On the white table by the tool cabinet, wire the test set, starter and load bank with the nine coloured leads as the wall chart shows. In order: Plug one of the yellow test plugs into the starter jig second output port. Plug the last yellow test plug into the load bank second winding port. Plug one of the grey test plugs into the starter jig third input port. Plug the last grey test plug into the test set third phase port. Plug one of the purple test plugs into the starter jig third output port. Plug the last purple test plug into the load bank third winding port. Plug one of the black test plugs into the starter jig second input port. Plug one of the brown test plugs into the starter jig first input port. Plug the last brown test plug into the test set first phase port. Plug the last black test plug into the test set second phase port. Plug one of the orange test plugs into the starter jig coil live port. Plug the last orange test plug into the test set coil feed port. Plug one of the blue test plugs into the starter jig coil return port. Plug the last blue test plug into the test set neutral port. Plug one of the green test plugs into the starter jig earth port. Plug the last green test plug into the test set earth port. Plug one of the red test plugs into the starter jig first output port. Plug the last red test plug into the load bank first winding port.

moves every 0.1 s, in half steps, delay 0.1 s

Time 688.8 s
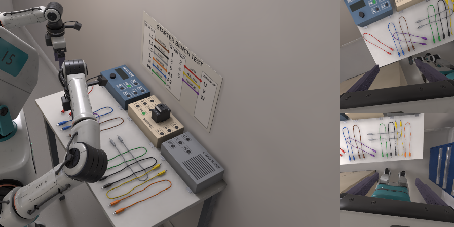C543 R451738466500600500538500407128e469684395 L411754572500600500538500407128e340710567

hold
B500500497
B500500490
B500500480
B500500470
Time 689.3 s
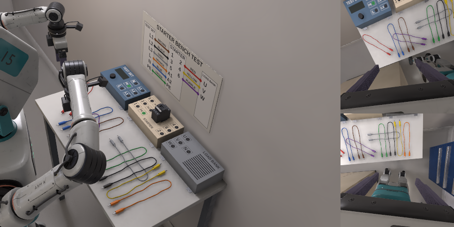C543 R451738465500600500536500407128e469684393 L414754572500600500536500407128e342710567

R501500498 L503500499 B500500460
B500500452
B500500444
B500500437
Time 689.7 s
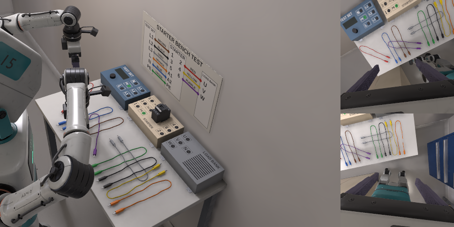C543 R454738453500600500522500402128e460684380 L433754565500600500522500402128e362709571

L501500498 B500500431
R501500498 B500500427
B500500423
B500500421
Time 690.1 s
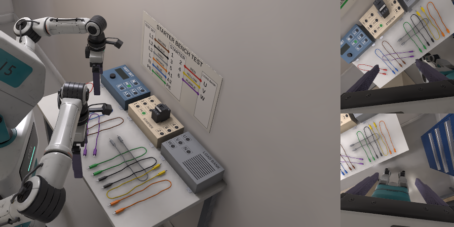C543 R455738439500600500503500400128e450684367 L456754552499600500503500400128e384709572

B500500420
B500500420
B500500422
B500500425
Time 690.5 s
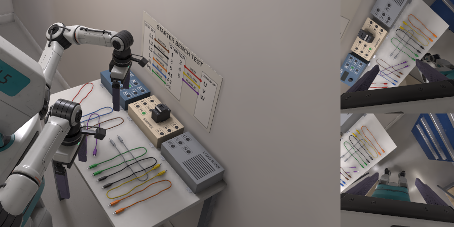C543 R453738420500600500478500402128e430684352 L481754530499600500479500402128e416709567

B500500430
B500500435
B500500441
B500500449
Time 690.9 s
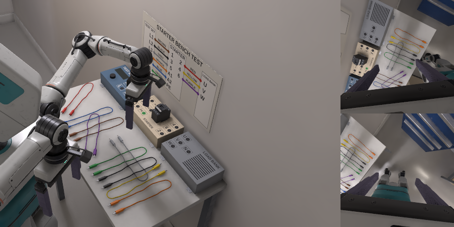C543 R447738405500600500459500409128e410684343 L498754507500600501459500409128e442709556

B500500457
B500500466
R501500503 B500500476
L501500503 B500500486
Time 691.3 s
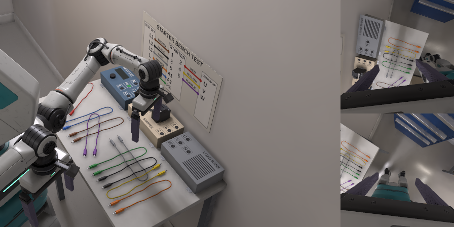C543 R443738397500600500448500415128e397684340 L505754492500600501448500415128e458709547

L500500504 B502500495
B510500500
B523500501
B537500500
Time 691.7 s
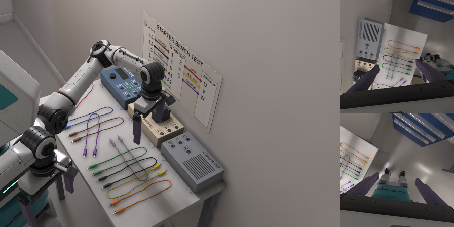C543 R445738395500600500447500415128e398684338 L509753489500600500447500415128e464710543

B549500499
B556500499
B559500500
B558500500
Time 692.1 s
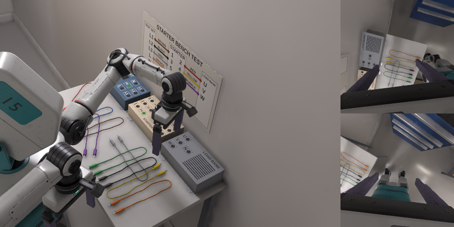C543 R463738383500600500446500416128e412684329 L527754477500600500447500416128e478710534

B554500500
B546500500
B534500500
B520500499
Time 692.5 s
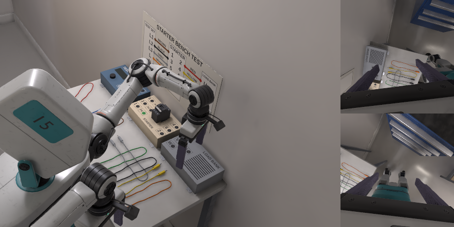C543 R482738371500600500446500416128e432684316 L546754465500600500447500415128e498710521

B507500501
B500500506
B498500514
L500500500 B499500523
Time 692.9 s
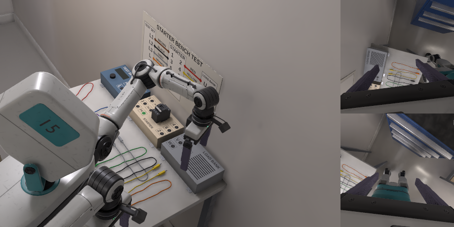C543 R485738371500600500448500415128e438684314 L547753466500600500448500415128e500710520

B500500532
R502500501 L499500502 B501500541
B501500549
B501500556
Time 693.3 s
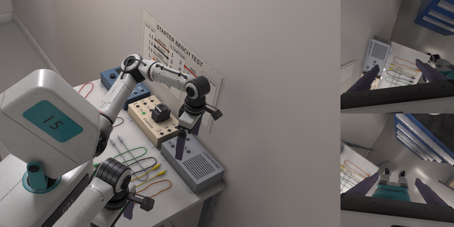C543 R489738378500600500457500410128e446684315 L541753478500600500457500410128e491710526

B500500562
R499500502 L499500502 B500500567
B500500572
B500500576
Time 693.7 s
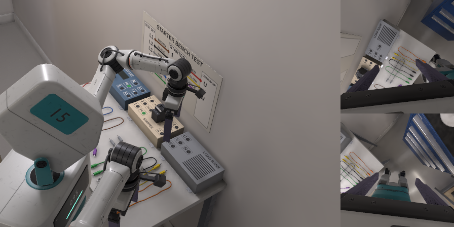C543 R495738394500600500478500403128e469684324 L524754503500600500478500403128e462710540

B500500579
R500500500 B500500580
B500500581
B500500581
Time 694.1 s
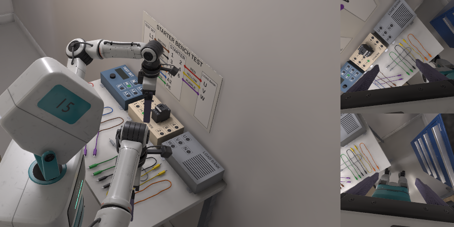C543 R497738410500600500499500400128e484684335 L502754523500600500499500400128e439710545

B500500580
B500500578
B500500575
B500500570
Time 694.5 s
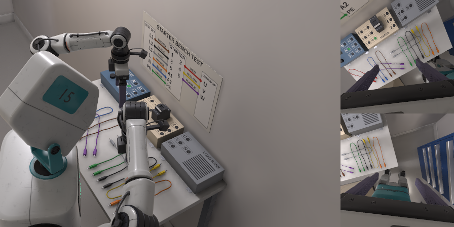C543 R496738428500600500523500403128e501684352 L473754539500600500523500403128e406710545

B500500565
B500500559
B500500553
B500500545
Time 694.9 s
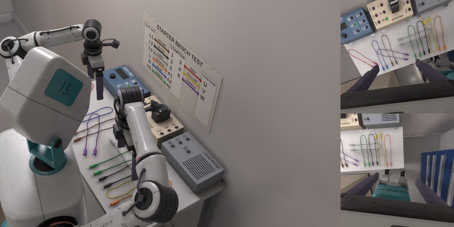C543 R492738442500600500541500409128e512684369 L448754547500600500541500409128e380710540

B500500537
R501500498 L503500499 B500500529
B500500520
B500500511
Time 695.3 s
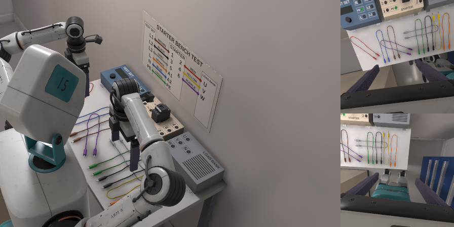C543 R488738449500600500550500414128e516684380 L434754549500600500550500414128e365710534

L503500499
hold
hold
hold
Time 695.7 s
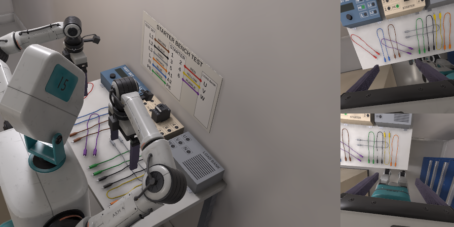C543 R488738450500600500551500414128e517684382 L433754549500600500551500414128e363710533

R500500500
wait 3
L500502500
L499506502498502499500
L499512502496502496500e493512501
L497518501494504495500e490520502
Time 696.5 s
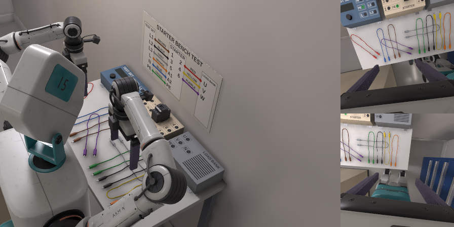C543 R488738450500600500551500414128e517684382 L433754549500600499551499414128e363711533

L498522499494506495500e491526504
L502528501492508494500e490532506
L505534498491510491500e492536507
L509538496491512491500e493544510
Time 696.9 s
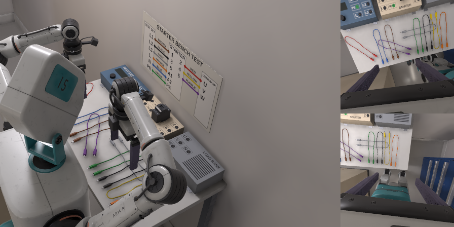C543 R488738450500600500551500414128e517685382 L433760549505600493546491412128e361718534

L515540492489516490500e497542510
L522544487488520489500e503546513
L530546481488522487500e508552515
L537546476491526487500e515556519
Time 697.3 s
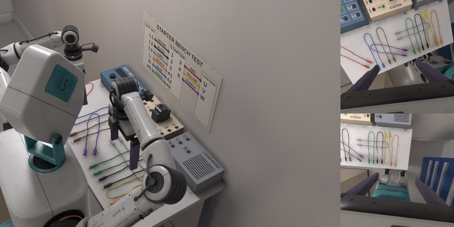C543 R488738450500600500551500414128e517684382 L437769547512598483533480408128e361728537

L547546470491530487500
L555544463491534487500
Re501500498 L560540456493538487500e541544521
L564536449496540487500e549536523
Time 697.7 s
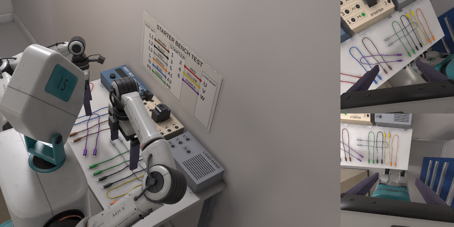C543 R488738450500600500551500414128e517684382 L446778541516595475512473405128e366737540

L568528445498544486500e554528523
L567526442502546487500e565522522
L565520441505548489500e568508521
L559516440507548490500e570496517
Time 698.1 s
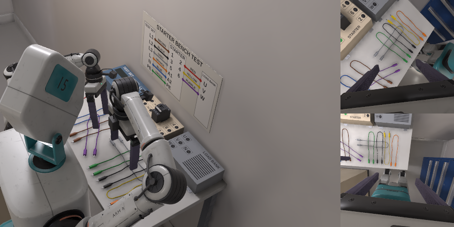C543 R488738450500600500551500414128e517685382 L460785529515593468478472407128e378744545

L555512445511548492500e569488515
L548512448514548494500e568478512
L541510454516548495500e565470508
Re500502500 L533508461518546496500e563462503
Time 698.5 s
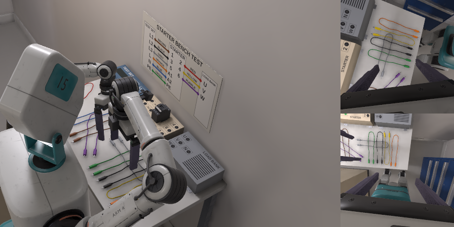C543 R488738450500600500551500414128e517684382 L472788517509595471444481420128e394741548

L526506471519542498500e562454498
L522506479522540500500e554452496
L517504488522536500500e547450492
L513504497521532502500e539448489
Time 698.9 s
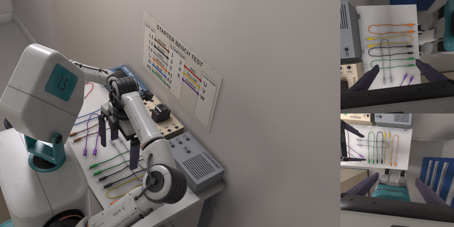C543 R488738450500600500551500414128e517684382 L478789510502599483420492441128e407732548

L507502504521528502500e534448486
L505500507521526504500e527452487
L503498513521522504500e522458487
L502498514518518505500e521462486
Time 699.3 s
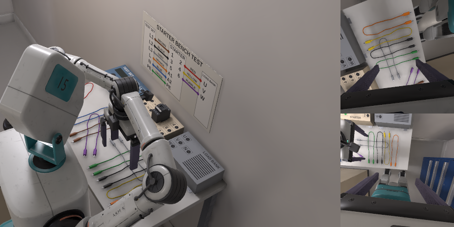C543 R488738450500600500551500414128e517684382 L480790510498600500409498460128e415721545

L502496514514514503500e513464487
L502496514513510502500e508470488
L499498511508508502500e505478491
L499498506505504503500
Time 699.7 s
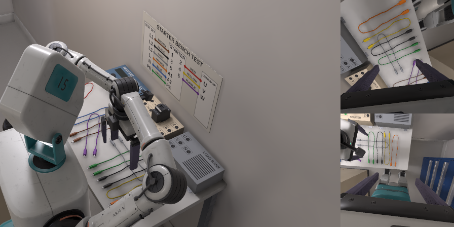C543 R488738450500600500551500414128e517685382 L481789514496599512405500470128e418713543

hold
hold
R511498492503502499500 L513510496503506499460
R522496484 L526522488504512500460
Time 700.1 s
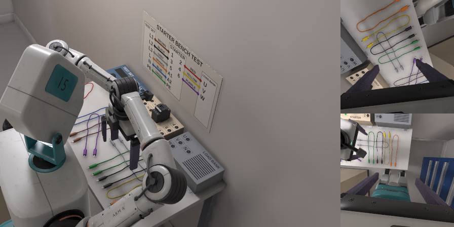C543 R488738450500600500551500414128e517684382 L481789514496599514404500472128e419712542

R530496477505502498500 L532526485506520501460
R535496475505502498500 L531526487508528502460
R537494471505504498500 L529526488511532501460
R540494469508504497500 L529526488511534501460
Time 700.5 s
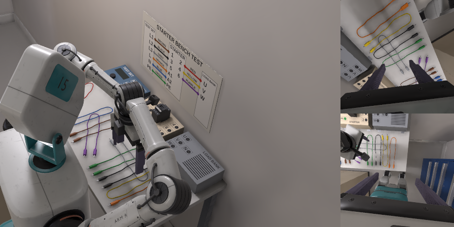C543 R494737446501600504550503413128e520686375 L487794512497598519401500486076e427713540

R545494464508504497500e512512441 L530526486509534500467e534502486
R548492463508506497500e507512441 L531528487510534498500e532502485
R550492463508506497500e507516441 L529528488510532498500
R551492461508506497500 L529528488510532498500
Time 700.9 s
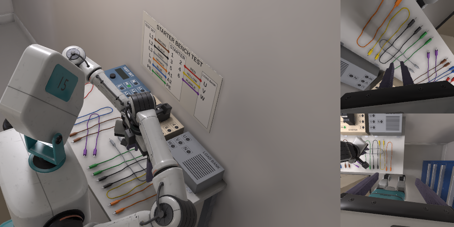C543 R503736438503599510547507412128e523689363 L493800509503596527401500512022e435714536

R551492461506504496500 L529528488511532496500
R551492461507504495500 L527528487509534496500
R550492463509506496500 L526528488509534496500
R548492463508506497500 L526530488509534496500
